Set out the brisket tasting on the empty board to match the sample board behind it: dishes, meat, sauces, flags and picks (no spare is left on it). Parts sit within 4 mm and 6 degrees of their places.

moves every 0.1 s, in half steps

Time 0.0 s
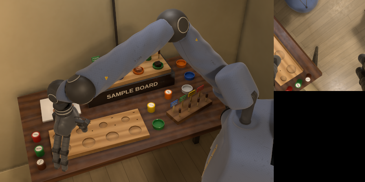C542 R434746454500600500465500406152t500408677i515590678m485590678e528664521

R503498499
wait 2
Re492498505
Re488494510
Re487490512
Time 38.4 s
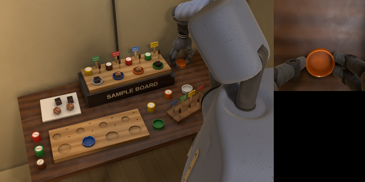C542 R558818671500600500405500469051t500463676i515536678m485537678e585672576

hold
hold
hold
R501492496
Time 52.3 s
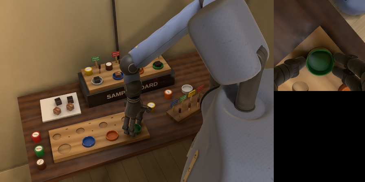C542 R489812536500600500454500411055t500461677i515538678m485538678e573670577

Rt500497500i500504500m500504500
Rt500496500i500505500m500505500
Rt500496500m500505500
Rt500497500i500503500m500503500
Rt500498500
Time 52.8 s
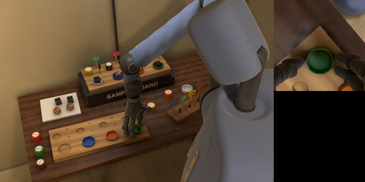C542 R489812536500600500454500411065t500456676i515543678m485543678e573670577

hold
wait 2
R503478499503504499500t500495500i500505500m500505500
R507460503503508499500
R523458519500514500500
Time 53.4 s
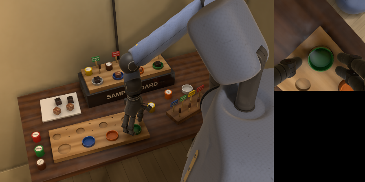C542 R489808537500600501451501413072t500452676i515546678m485546678e575670577

R540466536500518500500t500498500m500502500
R560476557500522500500
R570484569500522500500
R578490576500520500500
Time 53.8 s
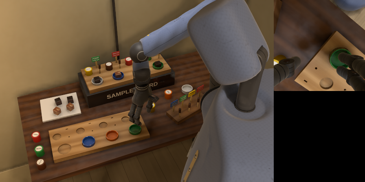C542 R500803549500600500439500421075t500450676i515548678m485548678e593668574

R578492576500520500500
R576496576500522500500e586498470
R578498576501522498500e581500473
R576498576503520499500e573502472
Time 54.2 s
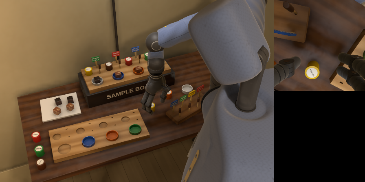C542 R517803566500600500427500432075t500450676i515548678m485548678e613667569

R576498576502520501500
R578498576500520500500
R579498574501520498500
R577498574503522499500e545498476
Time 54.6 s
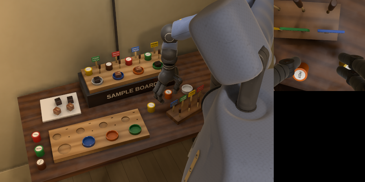C542 R533803584500600499418500443075t500450676i515548678m485548678e627666563

R578500576502522501500e540500479
R576500576502520501500e532498482
R577502574503520499500e525500486
R571502567501520498500e517502489
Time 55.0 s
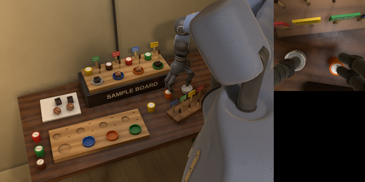C542 R550804601500600500410500457075t500450676i515548678m485548678e635665558

R563504560500520500500e508502496
R547506545502516501500e502502501
R531508531503512499500e495500502
R514504514e492504504
